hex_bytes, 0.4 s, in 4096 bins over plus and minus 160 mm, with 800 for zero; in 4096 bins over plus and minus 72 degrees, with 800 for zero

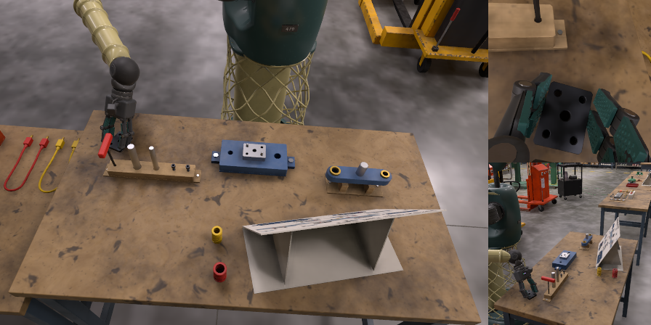R -380 856 740, -21 85 -48, -91 1 40, 56. Camera 1744, 4 79 61, 100 -6 0

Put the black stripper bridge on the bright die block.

82E79376D81D8037CF977
